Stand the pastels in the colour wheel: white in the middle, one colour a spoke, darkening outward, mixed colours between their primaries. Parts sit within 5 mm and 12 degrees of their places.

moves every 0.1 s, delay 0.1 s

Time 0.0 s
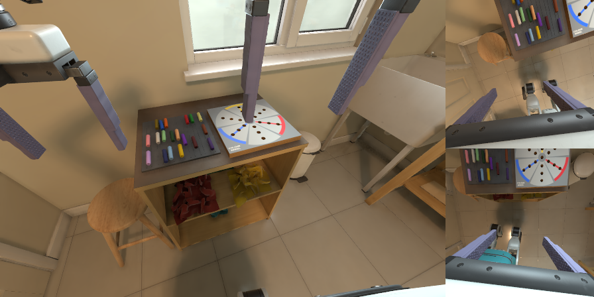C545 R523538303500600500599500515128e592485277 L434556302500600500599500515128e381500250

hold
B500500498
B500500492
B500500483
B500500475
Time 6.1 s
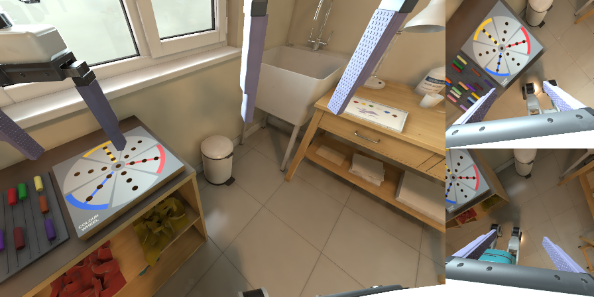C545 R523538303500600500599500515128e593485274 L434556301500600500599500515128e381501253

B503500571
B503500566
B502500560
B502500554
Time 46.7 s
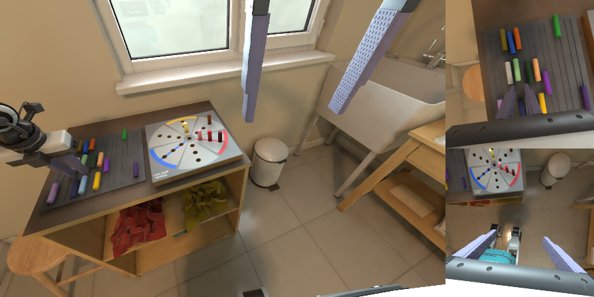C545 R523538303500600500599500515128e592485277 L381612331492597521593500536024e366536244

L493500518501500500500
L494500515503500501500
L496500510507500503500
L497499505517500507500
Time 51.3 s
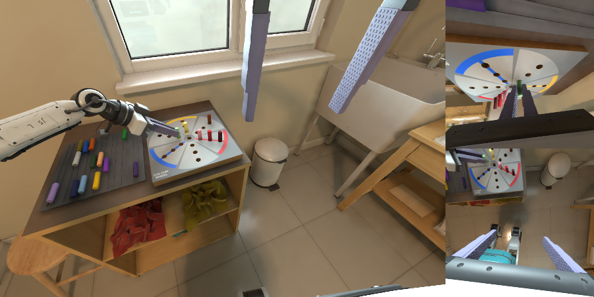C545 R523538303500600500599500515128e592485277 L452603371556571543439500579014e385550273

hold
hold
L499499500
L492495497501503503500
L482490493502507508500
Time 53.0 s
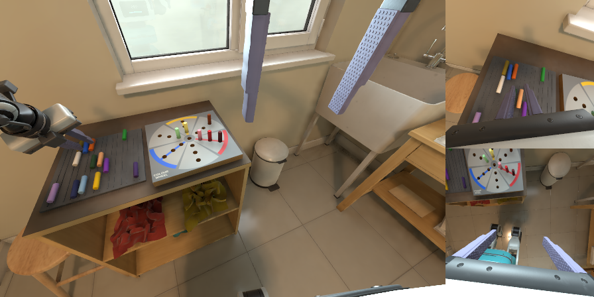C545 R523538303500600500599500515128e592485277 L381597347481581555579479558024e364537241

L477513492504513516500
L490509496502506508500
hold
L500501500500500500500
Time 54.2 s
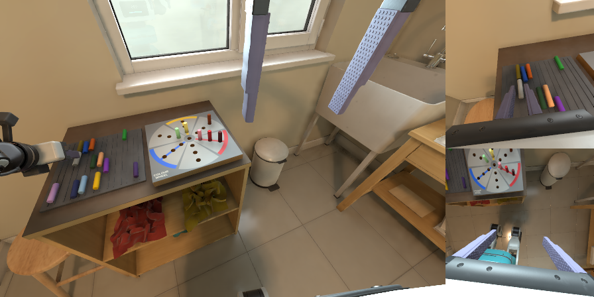C545 R523538303500600500599500515128e592485277 L370606343474571566593500536024e362541230

L500510499
L500507500500500500486
hold
hold
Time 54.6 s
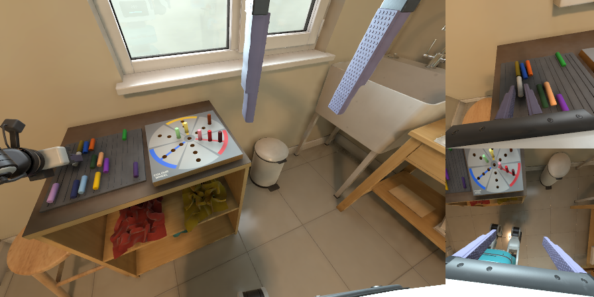C545 R523538303500600500599500515128e592485277 L369610343474571566593500536024e362542231

hold
L501499500
L503494500500499499500
L507486502500497496496e500493503
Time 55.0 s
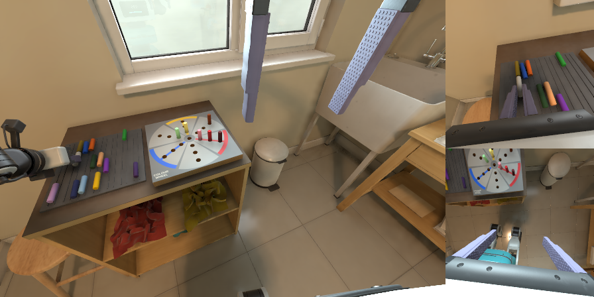C545 R523538303500600500599500515128e592485277 L370610343474571566593500537014e362542231

L519475507499491490500
L534466511497485482500
L549461515496478475500
L560458519496473469500e518481547
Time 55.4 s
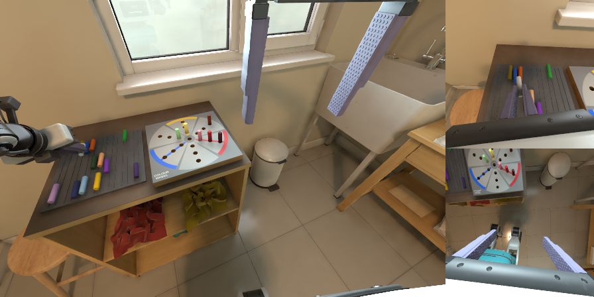C545 R523539303500600500599500515128e592485277 L381599346478577560583483553013e363539236

L566462520495471466500
L569468520495470465500
L570480520495469465500
L570491520495469464500
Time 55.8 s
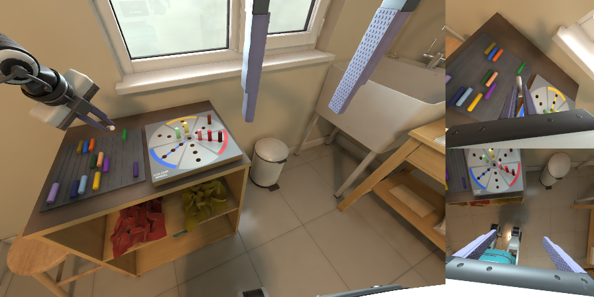C545 R523538303500600500599500515128e592485277 L410582355497588547535456583013e372531257

L571499519496469464500e521505527
L571502519496469464500e519507522
L568505519496469464500
L564508518496469465500
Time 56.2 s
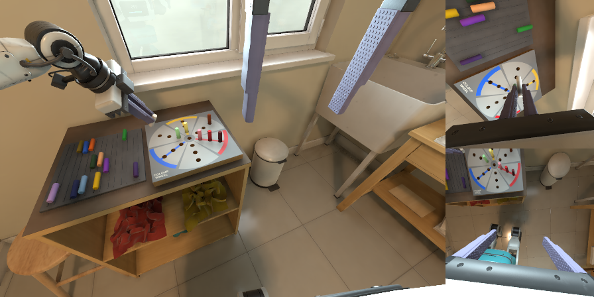C545 R523538303500600500599500515128e592485277 L442582364524586545469463587013e383532271

L552515514497471468500
L537522509497475472500
L520526505498482478500
L507526502499489486500
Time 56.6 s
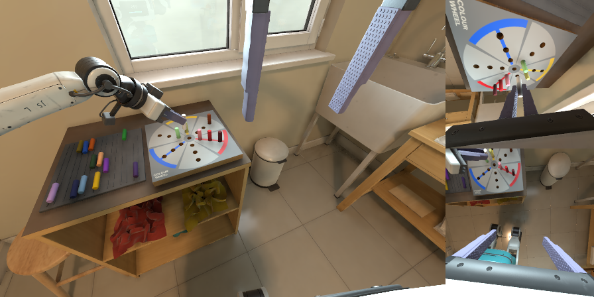C545 R523538303500600500599500515128e592485276 L463589369540574553426493566013e388541275

L501521500500494493500
L500514499
L499507500
L499503500
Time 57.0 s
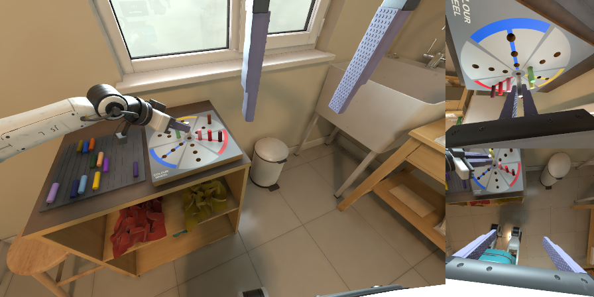C545 R523538303500600500599500515128e592485276 L464597369543570556420500560013e386548274

hold
hold
L499502499
L499505499
L499510500
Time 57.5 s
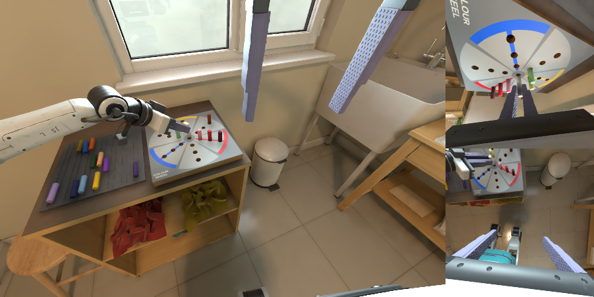C545 R523538303500600500599500515128e592485276 L463598369543571556420500560013e386548274

L500513500
L500512500
L500508500500500500511
L500504500
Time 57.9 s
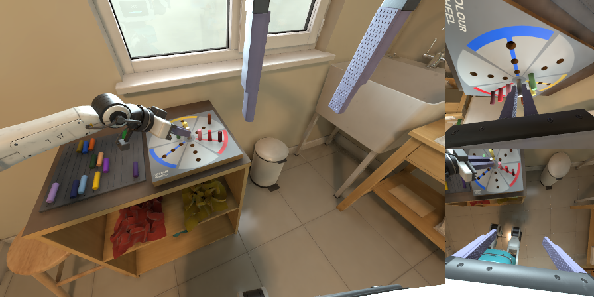C545 R523538303500600500599500515128e592485276 L463602369543571556420500560013e386551273

hold
hold
hold
hold
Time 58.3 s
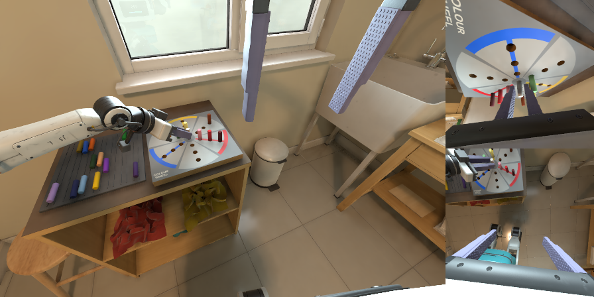C545 R523538303500600500599500515128e592485276 L463604369543571556420500560024e386551273

L500499500
L498493498
L495485495500500501500
L489472491500502503500
L482462489501505506500
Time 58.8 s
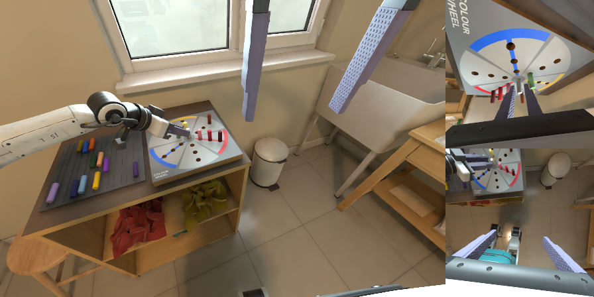C545 R523538303500600500599500515128e592485276 L461597367542571556421498561024e384548271

L468463490501511513500
L455470491501517520500
L444480492502523527500
L437490492502527531500e494480492
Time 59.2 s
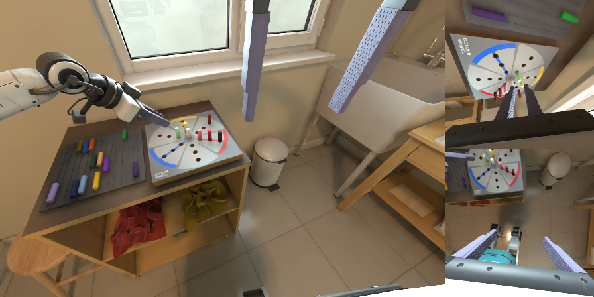C545 R523538303500600500599500515128e592485276 L445584363535579550437480575024e380540268

L434496492502528533500e495482493
L434497492503529535500e494485491
L434498493503529535500
L434497493503529535500
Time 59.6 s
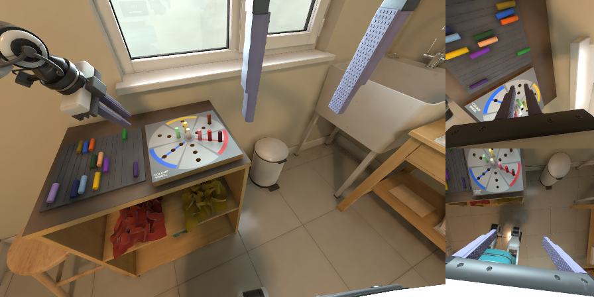C545 R523538303500600500599500515128e592485276 L416582360512589544491457590024e377533264

L434497493502529535500
L436498493502529535500
L440505493503529535500
L446512493503528534500
